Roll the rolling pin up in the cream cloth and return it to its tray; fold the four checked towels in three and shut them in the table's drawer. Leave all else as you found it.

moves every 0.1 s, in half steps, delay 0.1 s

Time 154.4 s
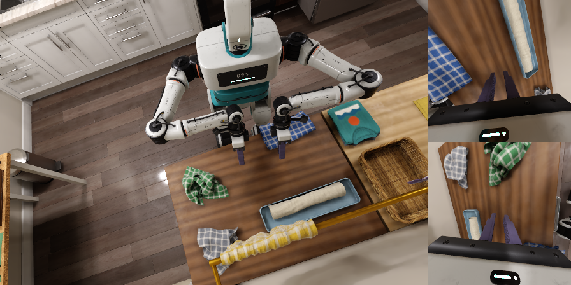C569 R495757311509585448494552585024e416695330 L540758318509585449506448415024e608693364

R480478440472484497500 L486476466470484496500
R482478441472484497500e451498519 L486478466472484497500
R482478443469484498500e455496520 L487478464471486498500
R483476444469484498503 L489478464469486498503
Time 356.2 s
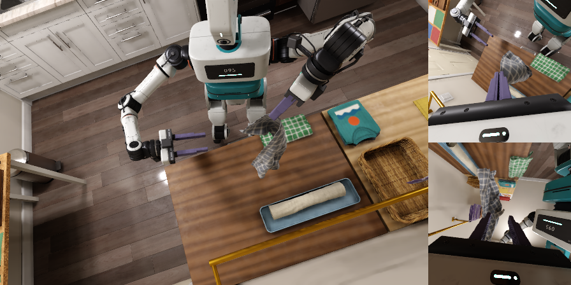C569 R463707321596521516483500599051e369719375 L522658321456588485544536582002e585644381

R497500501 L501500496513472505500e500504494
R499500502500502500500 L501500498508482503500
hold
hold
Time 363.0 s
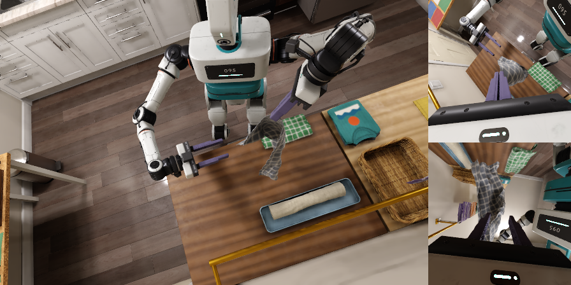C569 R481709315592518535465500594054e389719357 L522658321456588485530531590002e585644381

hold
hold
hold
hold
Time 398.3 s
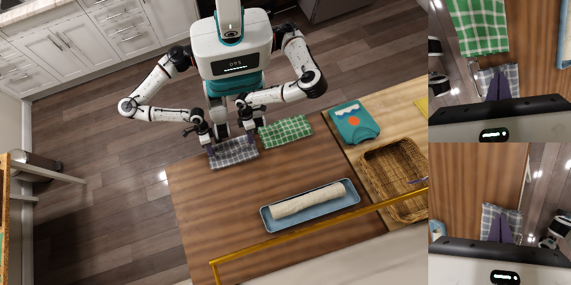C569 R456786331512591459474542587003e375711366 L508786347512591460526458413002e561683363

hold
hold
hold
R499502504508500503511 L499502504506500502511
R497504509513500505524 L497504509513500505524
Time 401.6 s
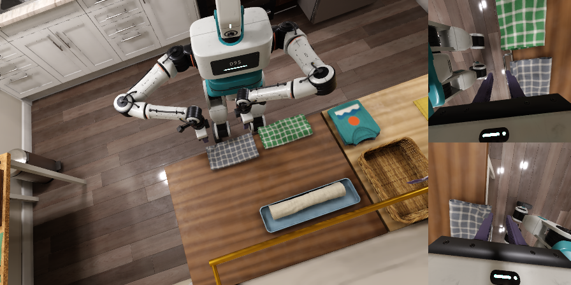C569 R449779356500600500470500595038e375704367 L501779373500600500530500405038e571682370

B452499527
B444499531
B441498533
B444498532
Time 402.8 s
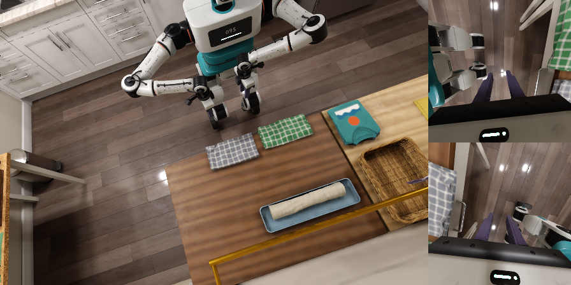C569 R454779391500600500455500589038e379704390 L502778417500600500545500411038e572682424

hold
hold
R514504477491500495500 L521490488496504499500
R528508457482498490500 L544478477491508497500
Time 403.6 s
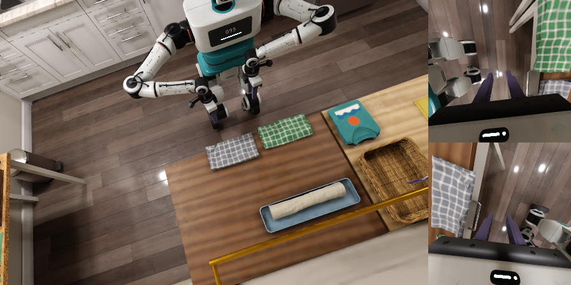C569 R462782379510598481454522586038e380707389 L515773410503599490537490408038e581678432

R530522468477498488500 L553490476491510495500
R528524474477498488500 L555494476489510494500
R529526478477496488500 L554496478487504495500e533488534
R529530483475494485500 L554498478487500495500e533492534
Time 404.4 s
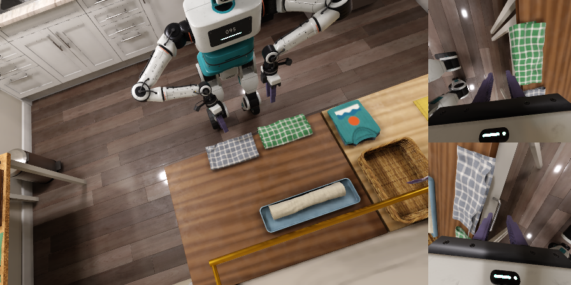C569 R475796370532580450459560569041e382721391 L539771401509596472530471409038e597677447

R526540492474494485500e506550515 L552500484487500494500
R523536495474494483500e504552520 L548500485487500495500
R520532498472494482500e500550523 L544500488489500496500
R517528500470494481500e502550526 L541500491491500497500
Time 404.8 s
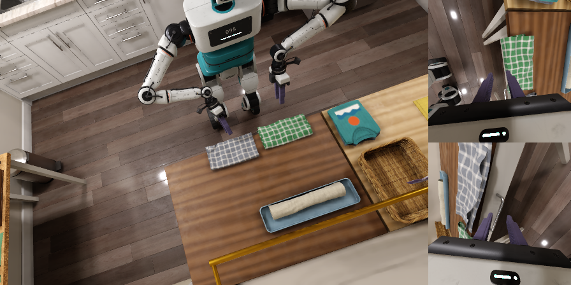C569 R480805369544564437465576554041e383732395 L550771398512592464529462412038e603678455

R513524500469496479500e503550528 L537500491491500497500
R512524502471496480500 L534500493492500497500
R514522503471494480500 L532500492492500497500e518524527
R512518502471494480500 L532500492491498497500e520534528
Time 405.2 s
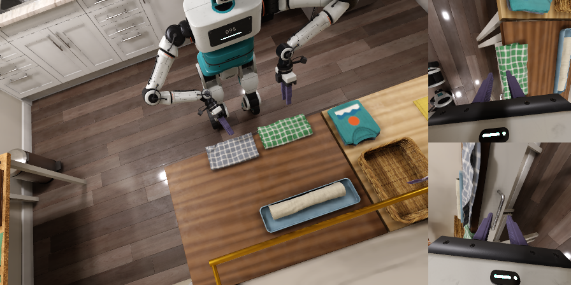C569 R483811369554542427476591535041e385743401 L558771396514590458528456415038e607682462

R514514503470494481500 L529500495491500497500
R514510503472494482500 L527500496492500497500
R518510498483496488500 L523500495492500497500
R522512486 L520500496
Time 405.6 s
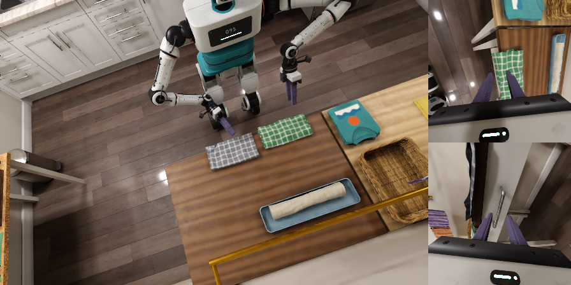C569 R486814370561521424487598517041e389751405 L564771395516586452527450418038e610686468

R528512467 L518500498496500499500
R535512455 L518500496494500498500e507516517
R538510445 L516502497e509522518
R538508445 L513500498496500499500e506520515
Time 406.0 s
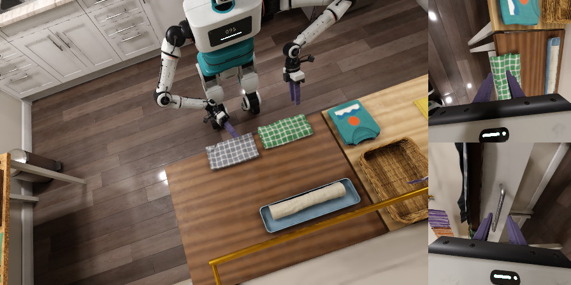C569 R493816361561521423487598516041e396753402 L568771394516585450527447420038e612689472

R525504464 Le505510510
hold
R498500499 L500500500
hold
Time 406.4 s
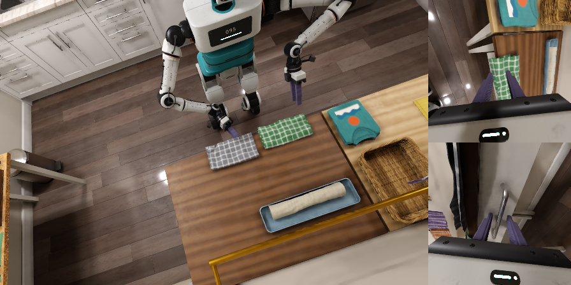C569 R496817356561521424487598517041e399753401 L568771394517584448527446420038e613690473

hold
hold
R500500500500500500460
hold
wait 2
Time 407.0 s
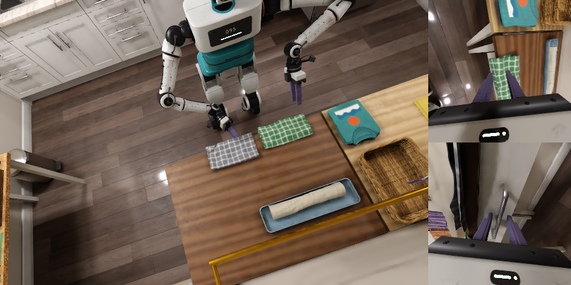C569 R496817356561521424487598517026e399753401 L568771394517584449527446420038e613690473

hold
hold
hold
hold
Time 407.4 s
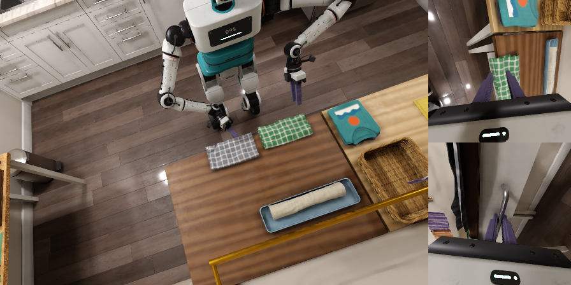C569 R496816356561520423490598517013e399753401 L568771394517584448527446420038e613690473

R497506508
R495506515
R492506525
R488506534
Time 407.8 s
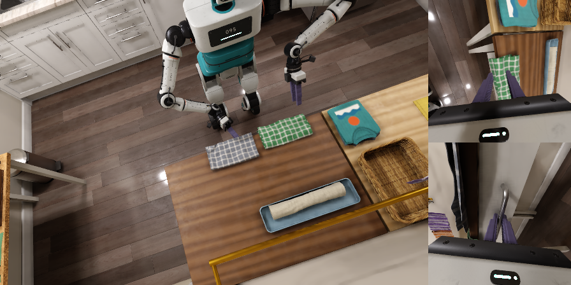C569 R496816356561519423491598517013e399753401 L569771394517584449527446420038e613690473

R485506544
R484506547e489500507
R484506547e489500507
R484506547e489502509
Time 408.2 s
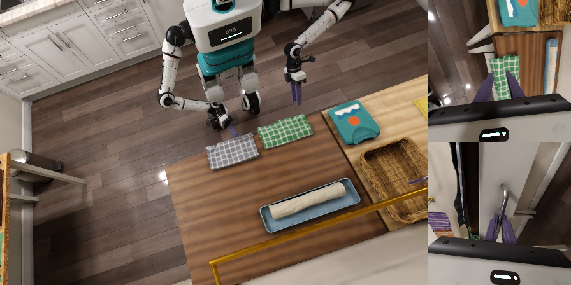C569 R495816361561519423491598517013e397754403 L569771394517584449527446420038e613690473

R483506549
R483506549
R483506549
R483506549
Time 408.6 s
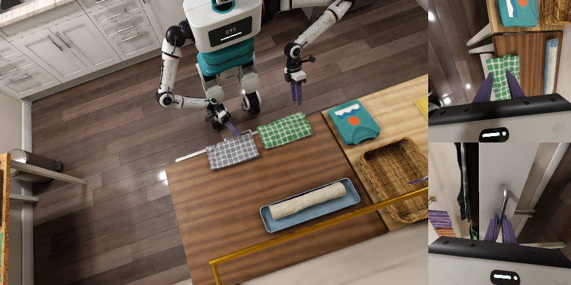C569 R492816367561519423491598517012e396755405 L569771394517584449527446420038e613690473

R483506549
R483506549
R483506549
R483506549
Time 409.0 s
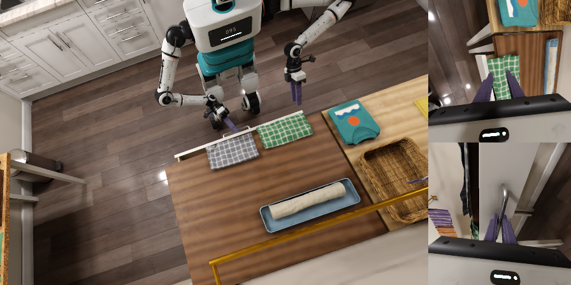C569 R490816374561519423491598517012e394756407 L569771394517584449527446420038e613690473

R486506542
R490506530
hold
hold
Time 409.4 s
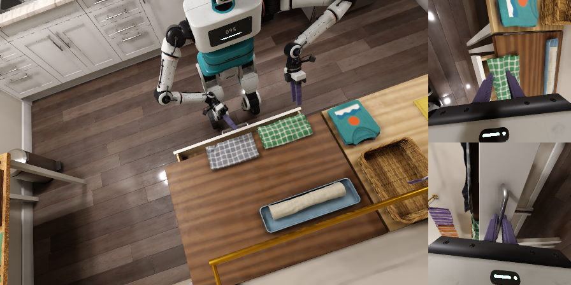C569 R489816378561519423491598517012e393756408 L569771394517584449527446420038e613690473

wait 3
B498500500
B489500500
B475500500
B460500500
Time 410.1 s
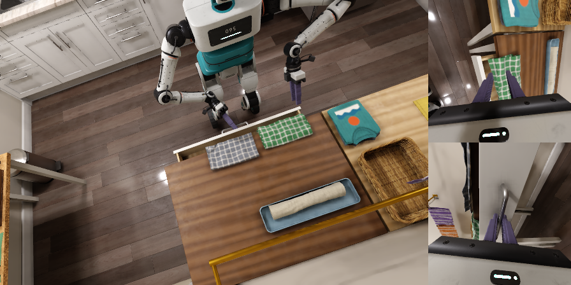C569 R488816381561519423491598517012e392756413 L567772398517584449527446420038e611690477

B450500499
B443500499
B440500500
B440500500
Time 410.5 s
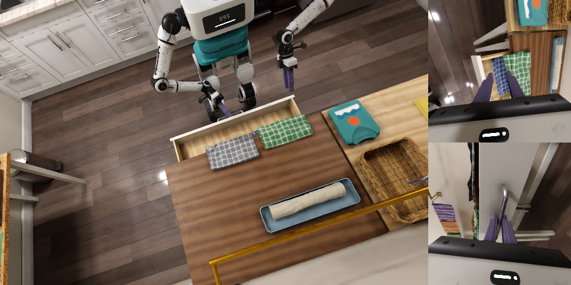C569 R480816404561519423491598517012e384756435 L559771421517584449526446420038e604690500

B445500500
B452500500
L500500500 B463500500
B476500499
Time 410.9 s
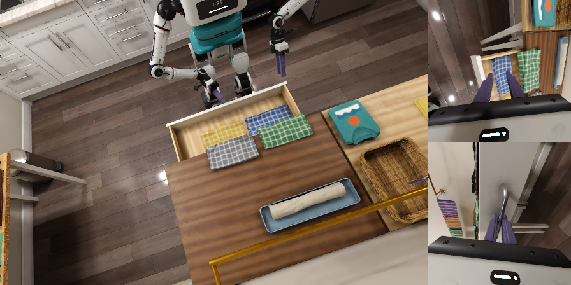C569 R473816425561519423491598517012e377756456 L552771442517584448526446420038e597690520

B490500499
hold
hold
hold
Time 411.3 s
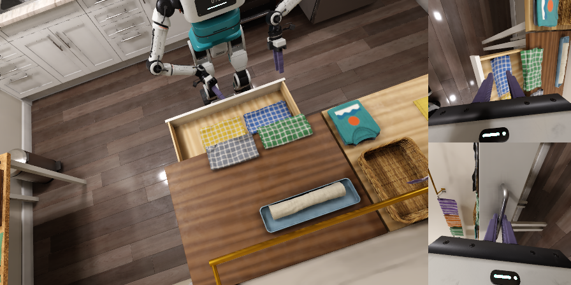C569 R472816428561519423491598517012e376756459 L551771444517584448526446420038e596690522

hold
hold
R503500491500500500500
R506500483500500500510
R504500482499500504509
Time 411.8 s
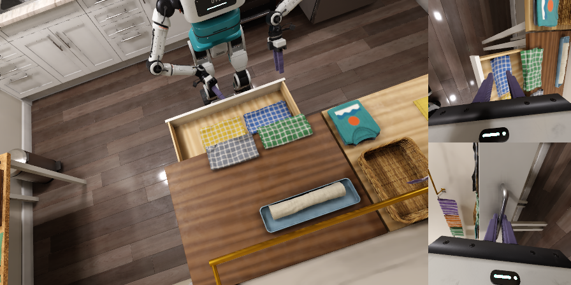C569 R472816428561519423493598518012e376757459 L551771444517584448526446420038e596690522

R504500482
hold
hold
hold
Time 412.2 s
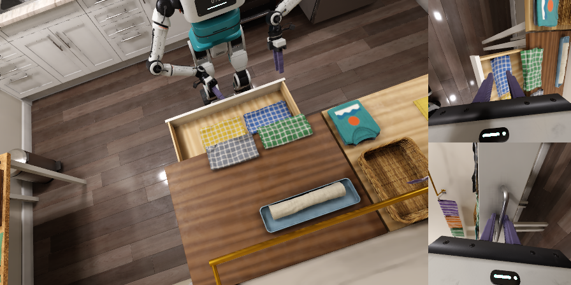C569 R472816426561519423492598518021e376756458 L551771444517584448526446420038e596690522

R503500499499500502521
hold
hold
hold
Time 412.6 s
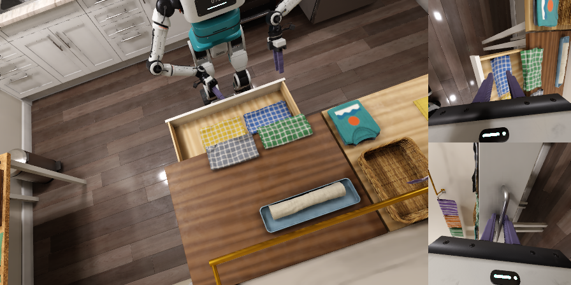C569 R472816426560519423491598517021e376756458 L551771444517584448526446420038e596690522

hold
hold
R503494497
R496492507504498506500
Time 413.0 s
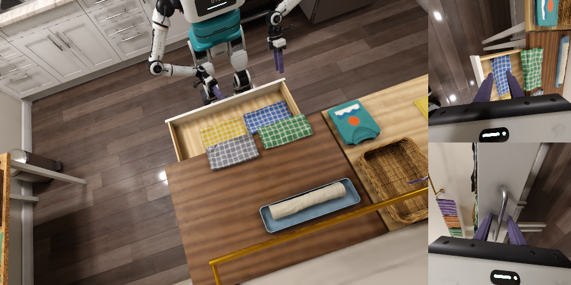C569 R472817427560520423490598518042e376756458 L551771444517584448526446420038e596690522

R485490520511498512500
R469490540514498515500
R462486548512498515500
R474490533508498509500
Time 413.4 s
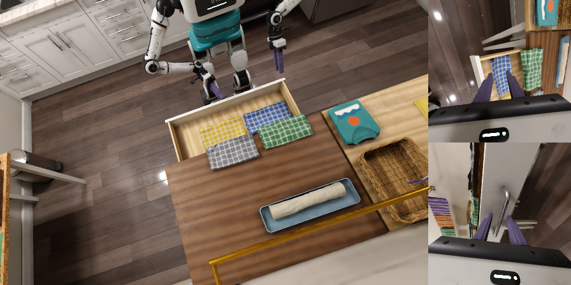C569 R467814434559533426480594526042e369752459 L551771444517584448526446420038e596690522

hold
hold
hold
R499484502508504507500e498488489 L501500498
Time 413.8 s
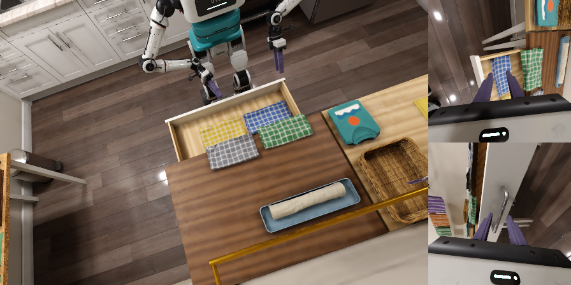C569 R465813435559534427479594527042e367751459 L551771444517584448526446420038e596690522

R497468501517506512503e494476481 L503500497500500500503
R499460502520506515500 L504500493
R501460504520506515500 L505500491
R501460504521506513500 L504500489
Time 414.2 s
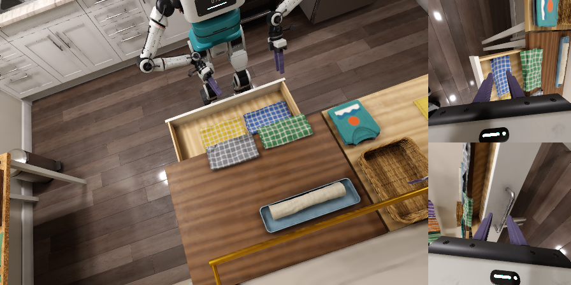C569 R465806436551550430471586541042e366746455 L552771442517584448526446420041e596690522

R502460505521506513504 L505500487
R503460503518506515500 L505500487
R505458504518506515503 L505500485498498499506
R511454498517508512500 L506500481496498499500
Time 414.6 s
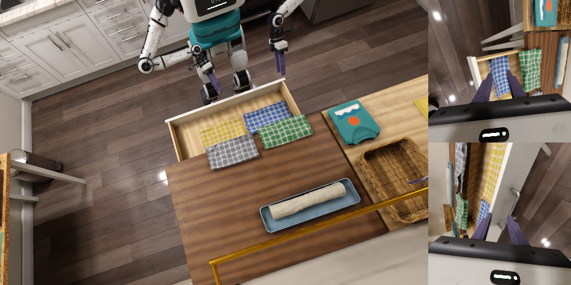C569 R466797437542565437464576554049e369743450 L553771439517584448527445421047e595690521

R521450488513510506503e549490462 L508500477494500498504
R531448477511512506500e559488457 L509502474492500497500
R541448467511512506503e567488459 L510504472492500497504
R547456461511510506500 L510506470492500497500
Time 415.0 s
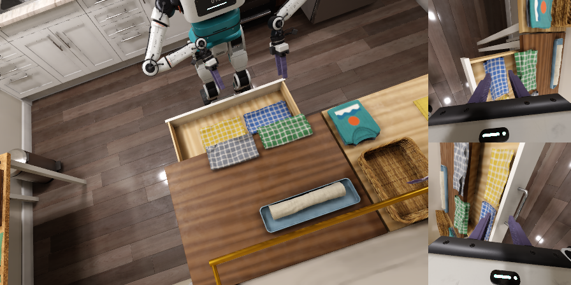C569 R472785433533573440465569564055e382740441 L555771434519581444526441423055e595691518

R548468457509510505505 L511506468492500497505
R550480454501510503500 L512506464491500497500
R551490450494510498505 L514508460487500495505
R553494444489510494500 L514510458487500495500
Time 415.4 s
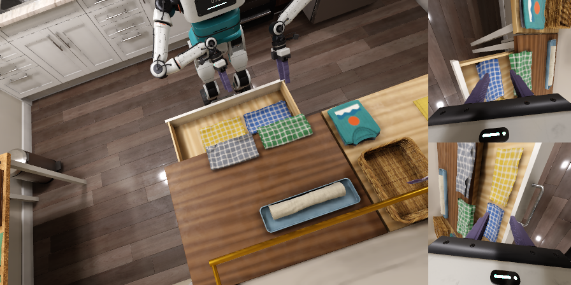C569 R483780423527575439468567567065e395739436 L558773426521576439524435428065e594693515

R557492439487510494505 L514512458487500495505
R557492437489508496500 L515512456487502495500e495512484
R558494435489508496505 L517514455486500497505
R556496437487508494500 L517518455487500495500
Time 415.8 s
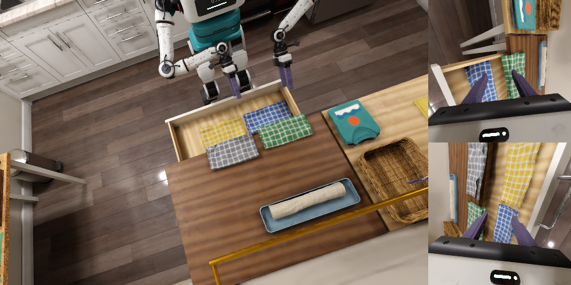C569 R496779409525568431475573564075e407739435 L561776416523569432522428434075e593696511

R555498438489508494504 L517520457487500495505
R552500442489504494500 L512520458487500495500
R551506444487502495505 L514520458487500495504
R548516447489500496500e537498502 L514524460489500496500
